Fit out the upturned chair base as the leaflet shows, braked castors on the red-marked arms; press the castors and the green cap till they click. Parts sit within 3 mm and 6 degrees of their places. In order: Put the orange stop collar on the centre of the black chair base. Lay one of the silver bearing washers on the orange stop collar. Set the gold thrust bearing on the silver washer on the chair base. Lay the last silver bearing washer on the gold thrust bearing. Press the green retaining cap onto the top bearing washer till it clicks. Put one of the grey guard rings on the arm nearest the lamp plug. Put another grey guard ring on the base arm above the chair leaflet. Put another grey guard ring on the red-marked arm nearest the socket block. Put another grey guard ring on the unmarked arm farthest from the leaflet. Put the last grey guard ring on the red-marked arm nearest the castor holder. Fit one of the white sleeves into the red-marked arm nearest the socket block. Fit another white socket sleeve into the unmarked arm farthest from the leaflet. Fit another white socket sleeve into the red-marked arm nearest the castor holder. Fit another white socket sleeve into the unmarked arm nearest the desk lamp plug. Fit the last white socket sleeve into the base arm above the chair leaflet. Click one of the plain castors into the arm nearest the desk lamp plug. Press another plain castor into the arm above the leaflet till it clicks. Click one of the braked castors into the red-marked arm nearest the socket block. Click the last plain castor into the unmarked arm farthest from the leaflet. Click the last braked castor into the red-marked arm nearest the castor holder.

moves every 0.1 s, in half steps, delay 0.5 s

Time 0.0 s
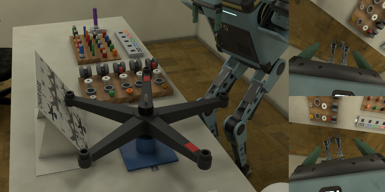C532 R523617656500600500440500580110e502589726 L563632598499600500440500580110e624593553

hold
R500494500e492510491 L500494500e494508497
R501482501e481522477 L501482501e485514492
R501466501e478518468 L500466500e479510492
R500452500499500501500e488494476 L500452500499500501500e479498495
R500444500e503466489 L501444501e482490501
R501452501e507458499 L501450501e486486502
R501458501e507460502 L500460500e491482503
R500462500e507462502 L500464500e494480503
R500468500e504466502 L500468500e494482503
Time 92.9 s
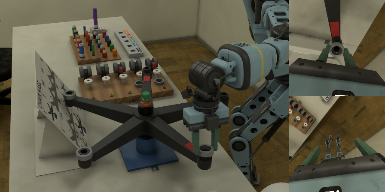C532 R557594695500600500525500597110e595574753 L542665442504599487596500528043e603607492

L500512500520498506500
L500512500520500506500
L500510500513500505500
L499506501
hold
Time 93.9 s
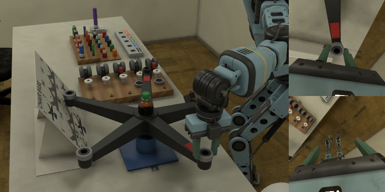C532 R558594695500600500525500597110e595574753 L542668442500600500596500529043e599608493

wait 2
L500486500
L498474507500500500507
L490476536
L481486567
L474492590500498500500e530502494
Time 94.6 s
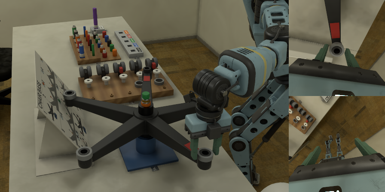C532 R557594695500600500525500597110e595574753 L541668442500600500596500529054e599608493

L471492601500496500500e524504497
L470492602e511504498
L471492604503498500500
L471492601503496500500
L471492601
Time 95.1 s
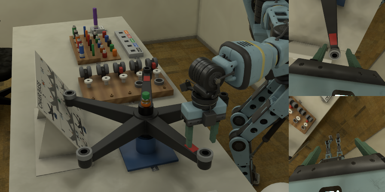C532 R558594695500600500525500597110e595574753 L538663455500600499596500530061e606607492

L470492602501498499500
L471492604501498499500
L471492604500498500500
L470492602500496500500
L471492601
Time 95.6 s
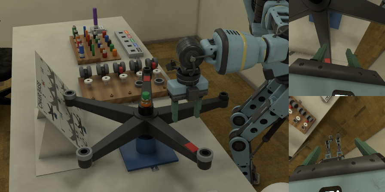C532 R557594695500600500525500597110e596574753 L530661483500600500595500532061e606607492

L470492602503498500500
L471492601501498501500
L471492601500498500500
L471490601500496500500
L470490602
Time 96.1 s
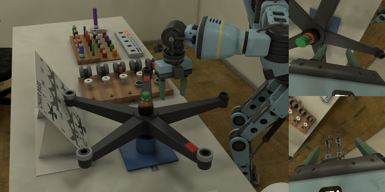C532 R557594695500600500525500597110e596574753 L522659511500600499594500535061e596607494

L470492602e428496534
L470494602501498499500
L471496601500496500500
L471504601500496500500
L471514601
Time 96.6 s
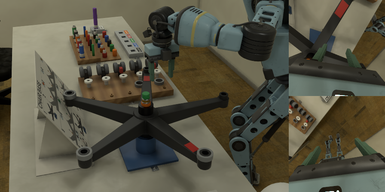C532 R557594695500600500525500597110e596574753 L514656539500600499593500537061e579607500

L471524598501498501500
L473538594501496501500e443508559
L474548590
L476560583500496500500
L479570574
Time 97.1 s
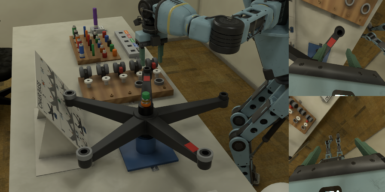C532 R557594695500600500525500597110e595574753 L506656567500600499592500540061e559607513

L481578567501498501500
L482584560501498501500
L487584551501496501500e479534550
L490578539e484530542
L492556527
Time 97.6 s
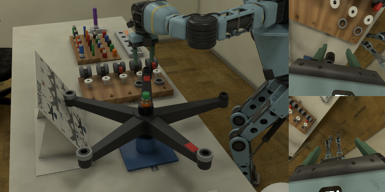C532 R557594695500600500525500597110e595574753 L499671591501600499590500543061e545612530

L497536514
L497516508
hold
L500502500
hold
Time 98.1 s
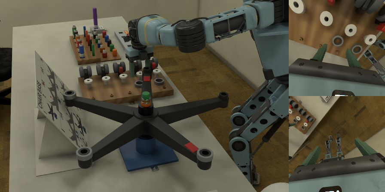C532 R557594695500600500525500597110e595574753 L495692604500600500590500545061e540622543

L500500500
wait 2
L500514500
L499530499
L500538497
L500536500500498500500
L501524501
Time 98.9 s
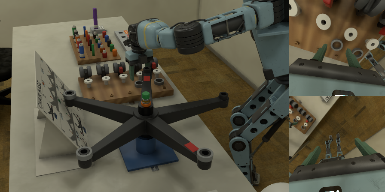C532 R557594695500600500525500597110e595574753 L495694605500600500590500545061e539623544

L500512500500500500500
L500504500
hold
L500500500500500500477
L500500500
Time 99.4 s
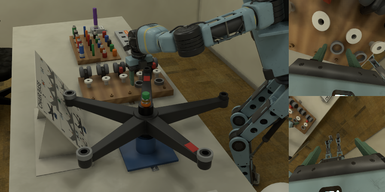C532 R557594695500600500525500597110e595574753 L495702605500600500589500545061e540627546

hold
hold
hold
L500500500500500500494
hold
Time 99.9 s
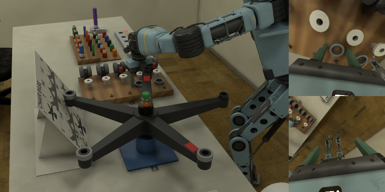C532 R557594695500600500525500597110e595574753 L495703605500600500589500545051e540627546

hold
L500484500
L504466499
L523452487500502500500
L548446472e516466447
L562440464500504500500
L569436460
L571434458500504497500
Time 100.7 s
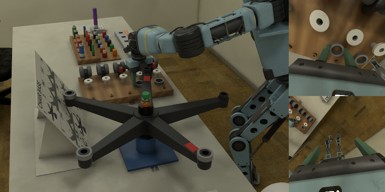C532 R557594695500600500525500597110e595574753 L495700605500600500589500545043e540626545

L572436457500504497500
L572438451499504499500
L571442447499504499500
L571448441499506499500
L570454437
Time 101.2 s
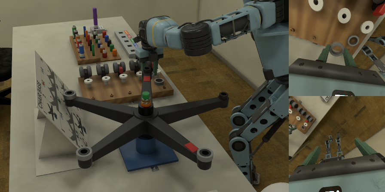C532 R558594695500600500525500597110e595574753 L509684596499600500590501543043e547617528

L569460430501504499500
L568464426501506499500
L565470420
L562478417499504499500
L558486413499504499500
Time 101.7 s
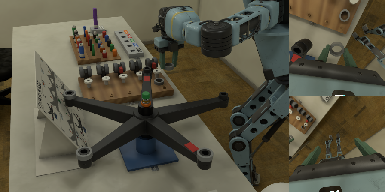C532 R557594695500600500525500597110e595574753 L529669582499600500592501538043e563611510

L555492413499504499500
L552496410500504500500e631498476
L552500410501504499500e635502486
L552500410503504500500e636502499
L551500411504504502500e631502511
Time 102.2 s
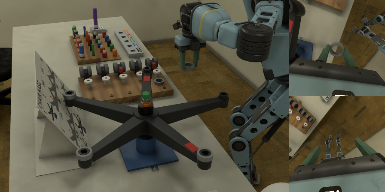C532 R557594695500600500525500597110e595574753 L547661561500600500594500535043e592607495

L547500418508504503500e625506520
L539500431514504503500
L523498457513502505500
L509500483508500503500
L500500497506500500500
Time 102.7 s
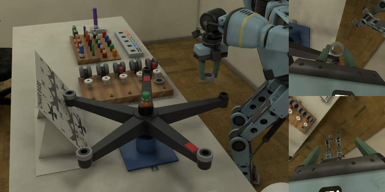C532 R557594695499600500525500597110e596574753 L562660536499600502595500531043e629607492

L500500500503502500500
hold
hold
hold
hold
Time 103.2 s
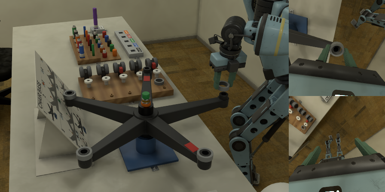C532 R558594695500600500525500597110e596574753 L569660524496599512596500529043e645608496

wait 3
L502506487
L505512479
L505514482
L503512492
L500510497
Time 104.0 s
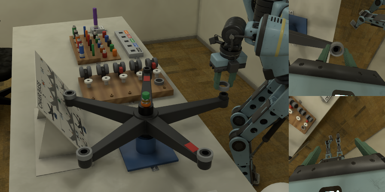C532 R557594695500600500525500597110e596574753 L569660524496599513596500529043e645608497

L500508500
L500506503
L498506504
L500506503e500508500
L499508501
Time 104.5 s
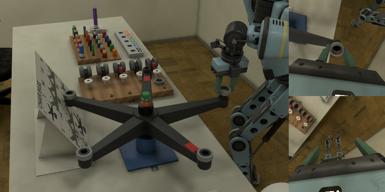C532 R558594695500600500525500597110e596574753 L570663520496599513596500529043e647608497

L499506501
hold
hold
L500506500490500498500
L500512500479500495500
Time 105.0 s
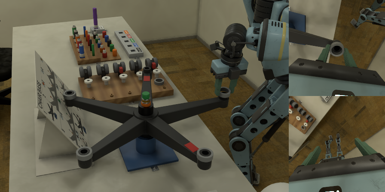C532 R557594695500600500525500597110e595574753 L570665521496599513596500529043e647609497

L500512500480500494500
L500512500489500497500
L500508500496500498500
hold
hold
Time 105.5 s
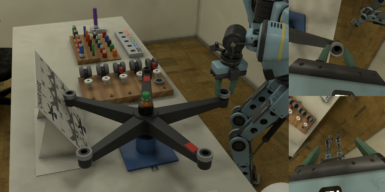C532 R558594695499600500525500597110e595574753 L569667521497600508596500529043e644608496

hold
L500500500500500500510
hold
hold
hold
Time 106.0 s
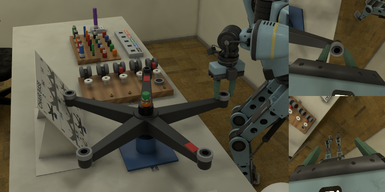C532 R557594695500600500525500597110e595574753 L569669521500600500596500529043e642606495

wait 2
L500484500
L497470506500500500508
L481470532e468506489
L463478562e427508481
L449492583e399504477
L446506592e380502483
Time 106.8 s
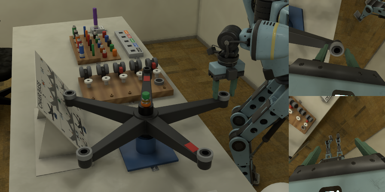C532 R557594695500600500525500597110e595574753 L569668521500600500596500529053e642606495

L446518594
L447526593
L446532592
L446536592
L448538590
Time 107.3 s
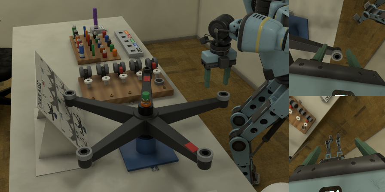C532 R557594695499600500525500597110e595574753 L561663535500600500596500529061e621607491

L449540589
L449542589
L448542587e397516566
L448540587
L449538589
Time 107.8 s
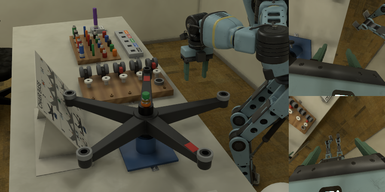C532 R557594695500600500525500597110e595574753 L546671560501600500596500529061e584609498

L449540589
L448540587
L452538583
L458536575
L469526554e471512554
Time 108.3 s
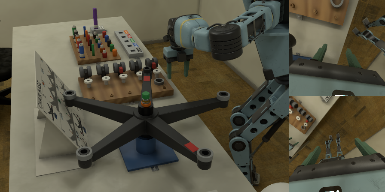C532 R557594695500600500525500597110e595574753 L532682585501600500596499529061e556615516

L479514533e483504535
L488506517e492500515
L497504506
L499500501
hold
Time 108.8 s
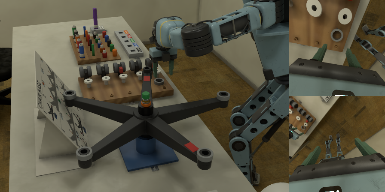C532 R557594695500600500525500597110e595574753 L519692607501600500596499529061e542621537

L500500500
hold
hold
L500516500
L501532501
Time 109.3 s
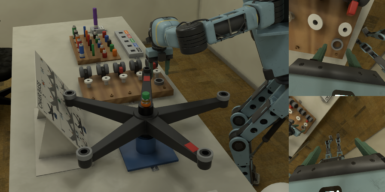C532 R557594695500600500525500597110e595574753 L517694610500600500596500529061e541621540

L501538501
L500536500
L499524501
L501512501
L500504500
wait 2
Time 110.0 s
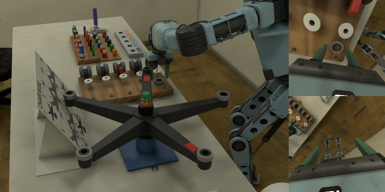C532 R557594695500600500525500597110e595574753 L517700610500600500596500529061e541625541

L500500500500500500476
hold
hold
hold
hold
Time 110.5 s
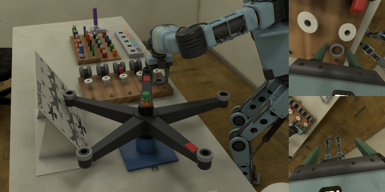C532 R557594695500600500525500597110e595574753 L517703611500600500596500529061e541626541

hold
L500482500
L499464499
L486444491
L475430482
L467416473e504454477
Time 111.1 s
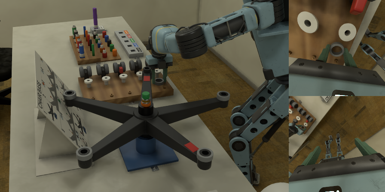C532 R557594695500600500525500597110e595574753 L517703611500600500596500529043e541626541

L464412468e505452476
L463410461e509456475
L465412456e512462475
L466418447e515464472
L472430435
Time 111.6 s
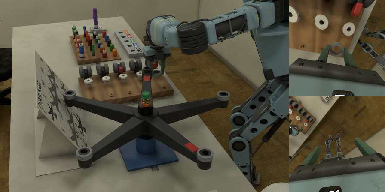C532 R557594695500600500525500597110e595574753 L512686607500600500596500529043e542618537

L481452419
L490474408503500503500
L497490415511500503500
L499498435518500505500
L500500465515500505500
